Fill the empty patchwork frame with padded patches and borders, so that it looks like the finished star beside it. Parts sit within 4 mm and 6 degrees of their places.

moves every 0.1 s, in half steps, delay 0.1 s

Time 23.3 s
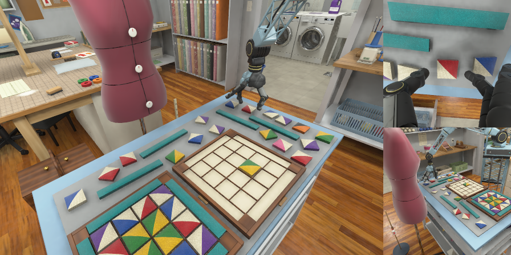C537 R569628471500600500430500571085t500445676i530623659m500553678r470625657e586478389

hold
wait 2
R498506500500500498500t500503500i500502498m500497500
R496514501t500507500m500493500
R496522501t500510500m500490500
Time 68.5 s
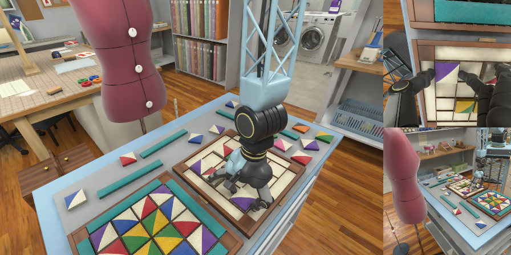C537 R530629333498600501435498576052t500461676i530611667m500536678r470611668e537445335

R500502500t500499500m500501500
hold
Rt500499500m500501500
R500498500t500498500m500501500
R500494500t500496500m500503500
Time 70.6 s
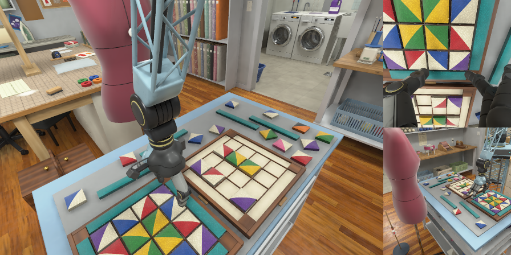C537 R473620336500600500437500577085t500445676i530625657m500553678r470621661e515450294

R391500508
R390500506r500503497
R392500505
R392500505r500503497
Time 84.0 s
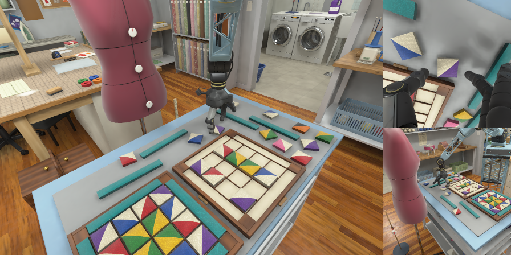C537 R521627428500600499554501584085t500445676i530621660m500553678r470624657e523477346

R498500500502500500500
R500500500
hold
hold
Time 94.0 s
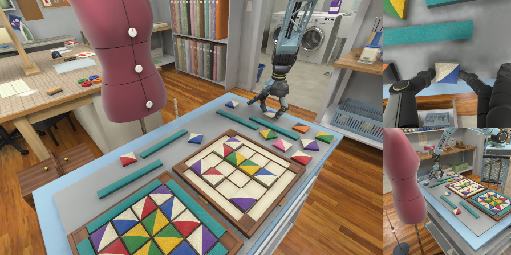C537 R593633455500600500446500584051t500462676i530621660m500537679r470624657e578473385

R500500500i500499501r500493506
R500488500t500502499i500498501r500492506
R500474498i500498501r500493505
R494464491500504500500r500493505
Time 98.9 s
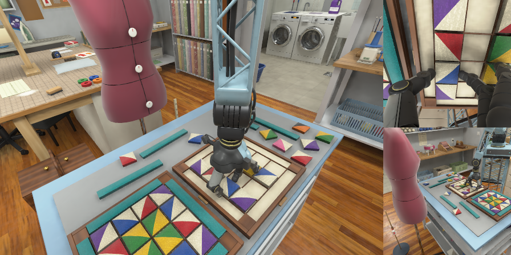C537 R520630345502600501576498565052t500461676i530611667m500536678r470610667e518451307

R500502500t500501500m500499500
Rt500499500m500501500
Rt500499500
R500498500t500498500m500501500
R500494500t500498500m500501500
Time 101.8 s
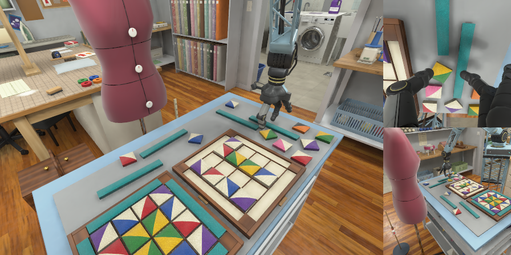C537 R578624424501600499576500565062t500456676i530625657m500542678r470624657e547461361

R527516537e515526529
R516512523e513516520
R507508511e506510509
Re503504503
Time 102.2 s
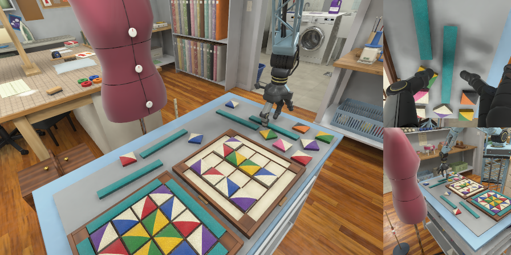C537 R583628431500600500576500565062t500456676i530625657m500542678r470624657e551467367

hold
R502498500
hold
R500500500
hold
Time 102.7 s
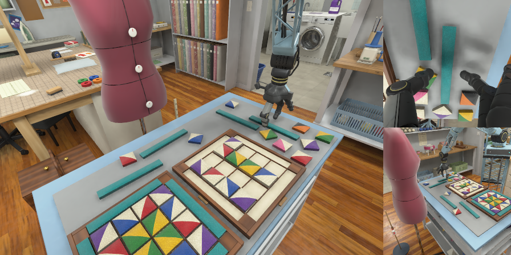C537 R584628432501600500576499565062t500456676i530625657m500542678r470624657e551467368

hold
R500508500499502502500t500503500m500497500
R500516500t500507500m500493500
R502522500t500510500m500490500
R500522500t500512500m500489500
R500518498t500512500m500488500
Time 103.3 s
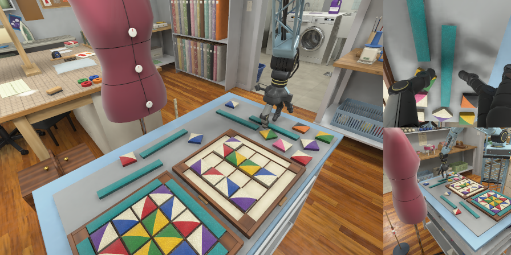C537 R584631432500600499577501564051t500461676i530625657m500536678r470624657e552469369

R500512500t500512500m500488500
Rt500512500m500488500
Rt500502499m500497499
Rt500501499i500495504m500496498r500495504
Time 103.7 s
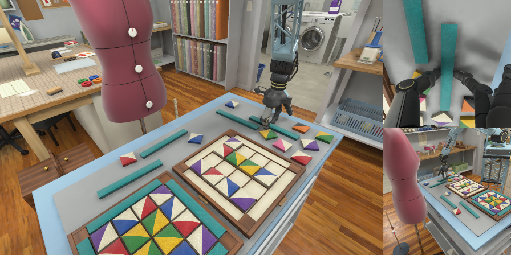C537 R584633432500600500577501564027t500474676i530625657m500524679r470624657e552471371

R500500498i500493506r500493506
R500488500t500505499i500493506m500493499r500492506
R500474498i500492506m500494499r500493506
R494464493r500493505e489476478
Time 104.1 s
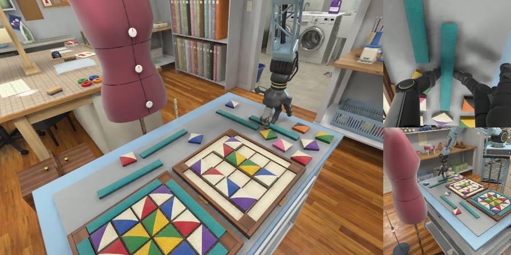C537 R584633431500600499577501564027t500473676i530619662m500523678r470618662e552470370

R488460484501500498500
R478462468503500497500t500504499i500497502r500497502
R468466450503500495500
R455474433504498493500
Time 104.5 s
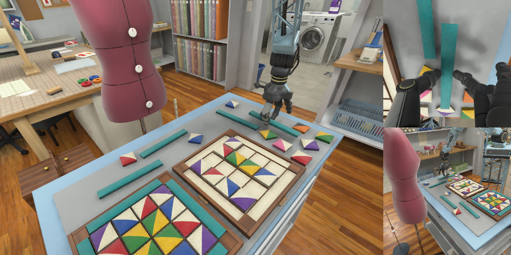C537 R581625428500600501577499564026t500474676i530613666m500523678r470611667e549464364

R447482422504498493500
R443488417504500493500
R446492418504500493500e449476426
R446498418504498493500e450484428
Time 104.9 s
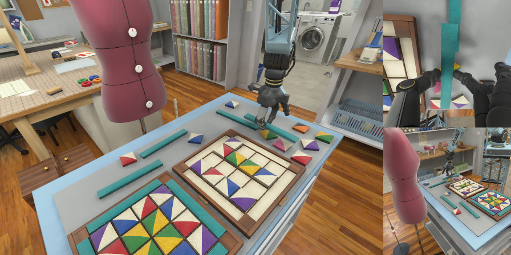C537 R571620413505600505576493564026t500474676i530612667m500523678r470612667e541455350

R447500422504498493500e452488429
R455506433505498495500e458496438
R465512447503500495500e464504451
R477514462501500496500e474508469
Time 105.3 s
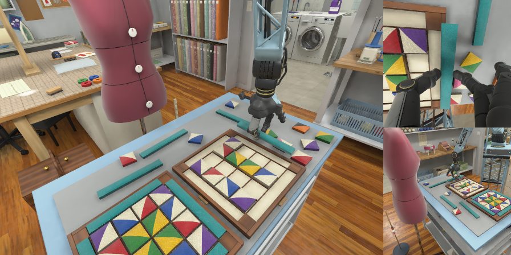C537 R560620397510599509575487565026t500474676i530612667m500523678r470612667e531452336

R485512479e484506483
R493508489e490508494
R497504495500500500500e495502497
hold
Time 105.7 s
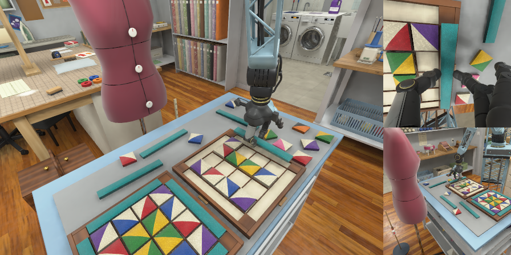C537 R556623391512599509575485565026t500474676i530612667m500523678r470612667e527454331

R500500500
hold
hold
hold
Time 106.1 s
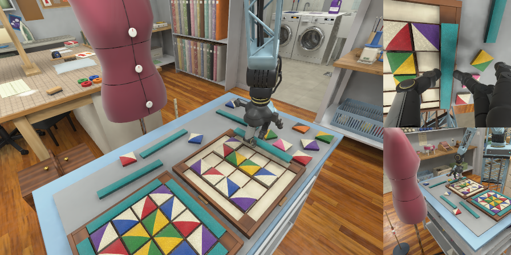C537 R556623391512599510575485565026t500474676i530612667m500523678r470612667e527454331

R500500500499500496500
R500502502497500495500
R498510500497500495500
R500518502
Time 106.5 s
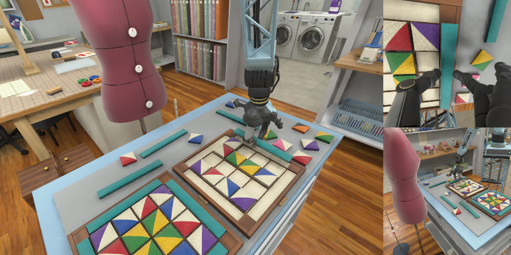C537 R556623391514599508574484565026t500474676i530612667m500523678r470612667e524456329

R500522502
R500522500
R500520498
R500514500
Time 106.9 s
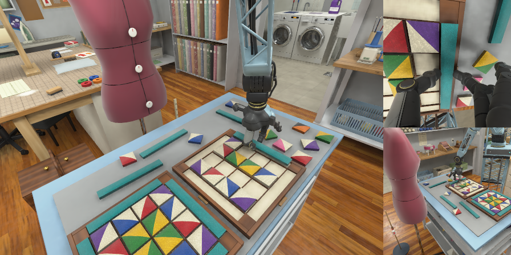C537 R556628391515599508574484565026t500474676i530612667m500523678r470612667e523460331

hold
hold
R500502500t500503500i500499501m500495499r500499500
R500504500t500501500i500499500m500498500
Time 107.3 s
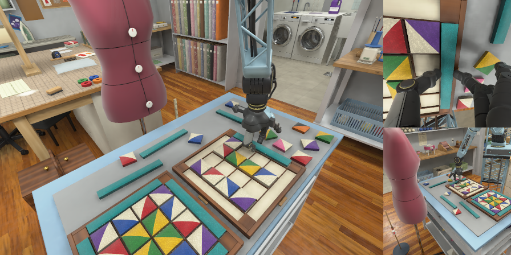C537 R556629392515599508574484565026t500474676i530611667m500523678r470611667e523461332

Rt500499500i500500499m500501500r500501500
Ri500501499r500501500
R500502500t500498500m500501500
R500498500m500501500
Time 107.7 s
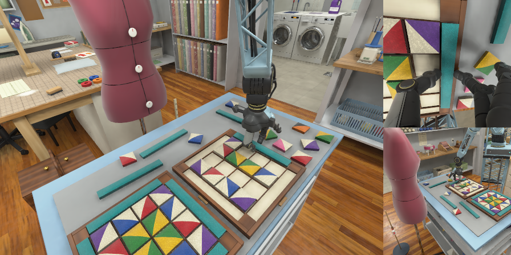C537 R556629391515599508574484565027t500474676i530611667m500525678r470612667e523461332

R500488500t500495500m500503500
R500474502t500491500i500504498m500507499r500505496
R499464506t500490500i500508494m500509499r500509493
R498462517500500502500t500489500i500509493m500510500r500510492
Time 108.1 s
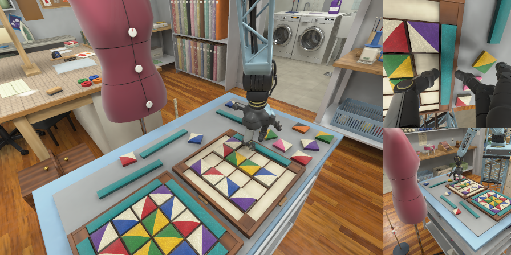C537 R556626392515599508574484565038t500468676i530615665m500530678r470613666e523459331

R495470538499500502500t500491500i500507494m500509500r500508493
R494480559497500505500i500505496r500505495
R490492578497498505500i500503497r500503497
R487498592498498507500i500502498r500502498e509530547
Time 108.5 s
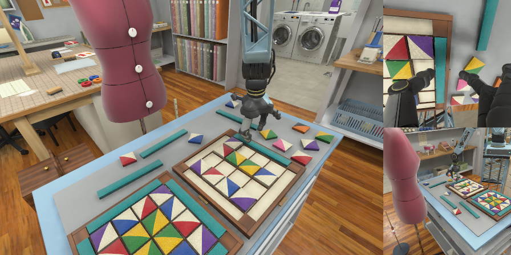C537 R555620401512599507575486565057t500459676i530623658m500539678r470623658e525457331

R488502595496498507500
R486504596496498507500
R486508596498498507500r500501500
R486512596498498507500i500501500
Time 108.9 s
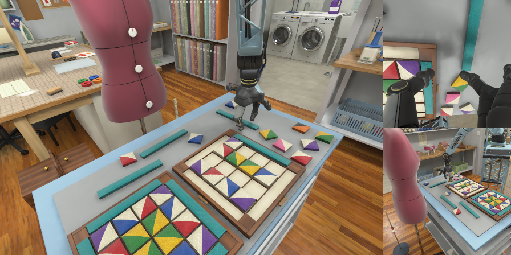C537 R552621421508600504574492567059t500458676i530624657m500540678r470624657e527465342

R487516593498498507500
R489518591498498507500
R489520577498500509500e523548552
R490520562499500506500
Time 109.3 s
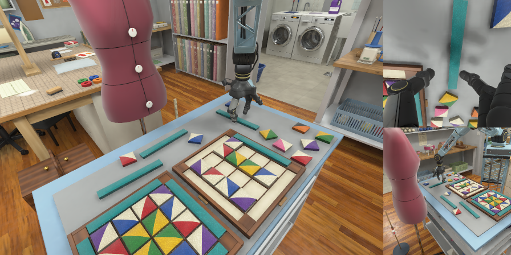C537 R549624441504600501573497568059t500458676i530625657m500540678r470625657e531475355

R493516541499498504500
R496512526501498504500
R498508511501500504500
R499504504
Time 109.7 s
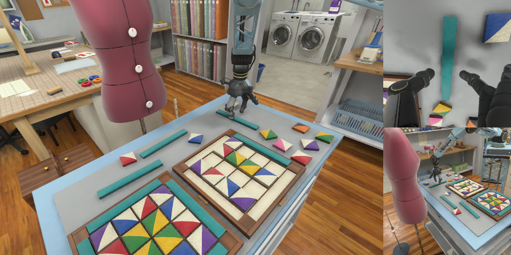C537 R548628449501600500573500568059t500458676i530625657m500540678r470625657e534483362

hold
hold
hold
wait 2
R500506498t500503500m500497500
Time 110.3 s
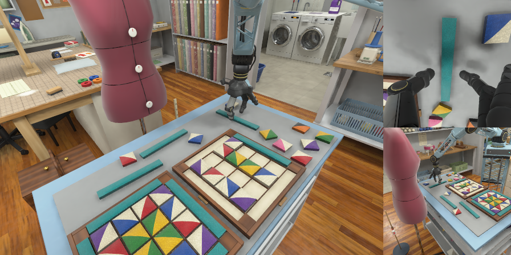C537 R548628449500600500573500568059t500458676i530625657m500540678r470625657e535483362

R501514496t500507500m500493500
R501522498t500510500m500490500
R502524500t500512500m500489500
R500518500t500512500m500489500
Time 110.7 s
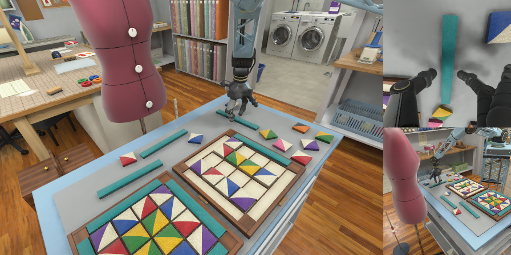C537 R548631449500600500573500568044t500465676i530625657m500532678r470625657e535484363

R500510500t500512500m500488500
R500504500t500505500m500496500
Rt500502499i500498502m500496499r500498502
Ri500495504r500495504
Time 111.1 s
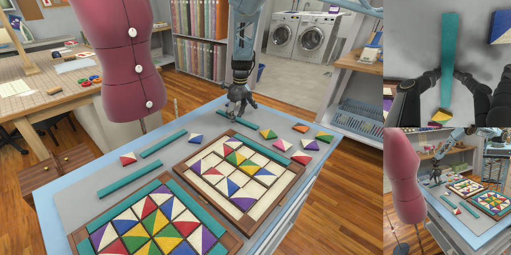C537 R548633449500600500573500568027t500474676i530625657m500524678r470625657e535486364

R502500500i500494505r500494505
R502488500i500495504m500497499r500495504
R500474498t500503500i500493505m500496499r500494505
R496462493
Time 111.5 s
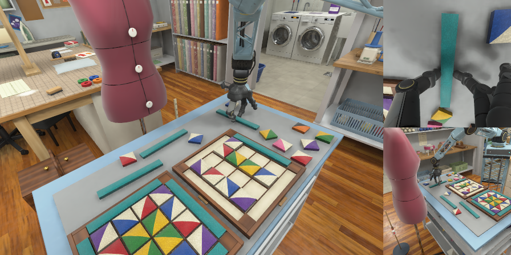C537 R548632449500600500573500568027t500473676i530619662m500524678r470619662e535486364

R493460481t500503499i500494504r500496503
R485462462501500498500i500496503r500499500
R476468442
R467474422501500498500t500503499r500498501e464456437
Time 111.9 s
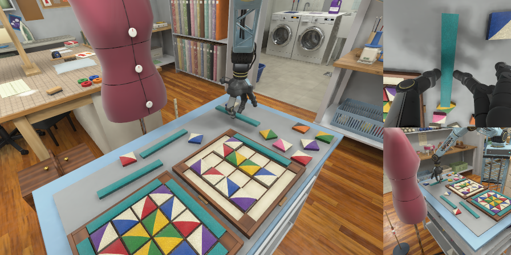C537 R546624443501600501573499568026t500474676i530612667m500524678r470614666e534478359

R467480411501502498500r500496502e460458427
R463488406501502496500
R463494404501500496500
R461498404501500498500
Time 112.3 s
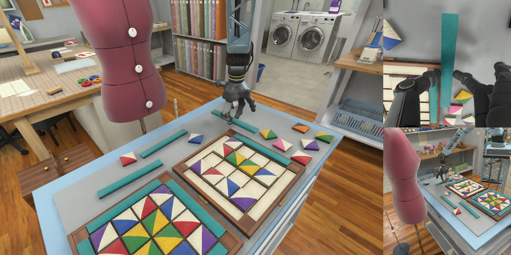C537 R538620424502600502574497567026t500474676i530611668m500524678r470610667e526469345

R463498404501500498500
R463500406501500496500
R461500406501502498500e470482425
R463500406501502498500e471486423
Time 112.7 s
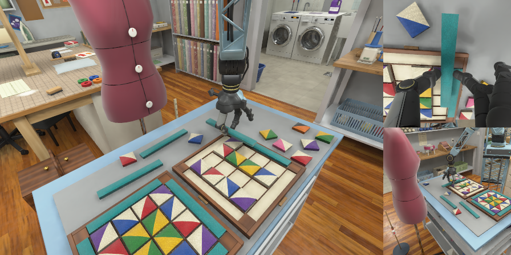C537 R530620405504600504574494567026t500474676i530611668m500524678r470610668e521462330

R465498406e478482423
R463498406501500496500e479484423
R463500404e479486421
R463502404501500498500
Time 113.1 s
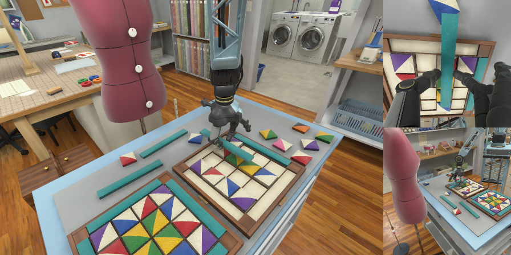C537 R522620384506600506574492567026t500474676i530611668m500524678r470610667e516458314

R463500406501502498500
R463500406501502498500
R461500404501500496500
R461500406
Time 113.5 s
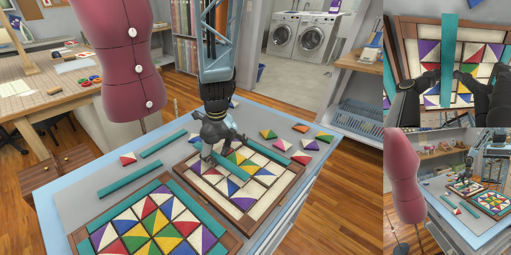C537 R514620364508599507575490566026t500474676i530611668m500524678r470610667e512456296

R467502411501500498500e491504410
R472506425501502498500
R475512438
R482514459
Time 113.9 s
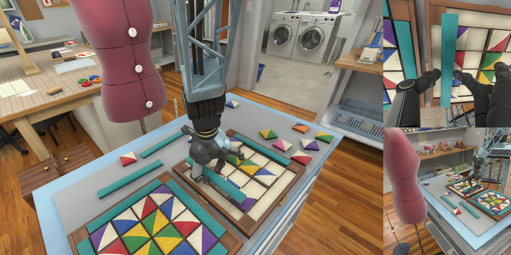C537 R507621347510599508575487565026t500474676i530611668m500524678r470610667e510456278

R491512478500500500500
R496506491
R499504494
R500502498500500500500
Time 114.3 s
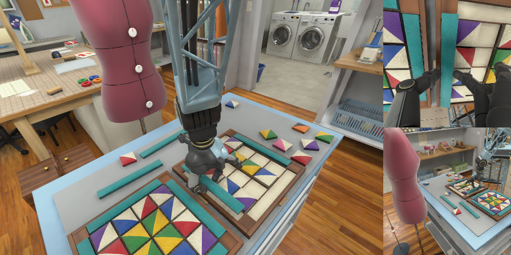C537 R505623342510599509575487565026t500474676i530611668m500524678r470610667e509458272

hold
hold
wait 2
R500506500502500500500
R502514500
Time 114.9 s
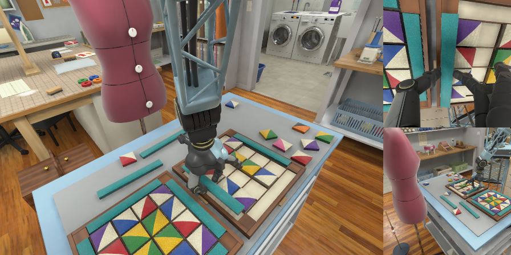C537 R505623342510599509575487565026t500474676i530611668m500524678r470610667e509458272

R501518498
R500516500
R500512500
R500508500
